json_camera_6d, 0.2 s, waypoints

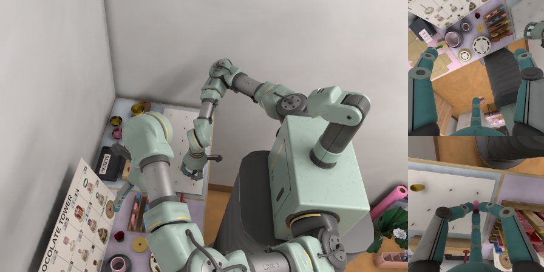R -44 153 1413, -11 62 78, -47 66 -59, 12, tips 0 -14 147, 12 7 147, -12 7 146. L -133 142 857, -11 62 78, 4 -78 62, 142, tips 0 82 147, 71 -41 147, -71 -41 147. Base. Camera 1291, 11 -61 -78
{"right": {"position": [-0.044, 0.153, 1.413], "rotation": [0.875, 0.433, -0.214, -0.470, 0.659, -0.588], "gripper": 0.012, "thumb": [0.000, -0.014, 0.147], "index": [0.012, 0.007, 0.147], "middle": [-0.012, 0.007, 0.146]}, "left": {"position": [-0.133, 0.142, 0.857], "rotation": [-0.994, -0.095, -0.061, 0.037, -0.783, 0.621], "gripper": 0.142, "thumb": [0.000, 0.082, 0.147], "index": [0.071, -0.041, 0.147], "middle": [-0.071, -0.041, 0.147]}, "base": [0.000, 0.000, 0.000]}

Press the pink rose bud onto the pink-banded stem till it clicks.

{"right": {"position": [-0.073, 0.116, 1.394], "rotation": [0.875, 0.433, -0.217, -0.471, 0.659, -0.586], "gripper": 0.000, "thumb": [0.000, -0.011, 0.145], "index": [0.009, 0.005, 0.144], "middle": [-0.008, 0.005, 0.144]}, "left": {"position": [-0.133, 0.142, 0.857], "rotation": [-0.994, -0.095, -0.061, 0.036, -0.782, 0.622], "gripper": 0.142, "thumb": [0.000, 0.082, 0.147], "index": [0.071, -0.041, 0.147], "middle": [-0.071, -0.041, 0.147]}, "base": [0.000, 0.000, 0.000]}
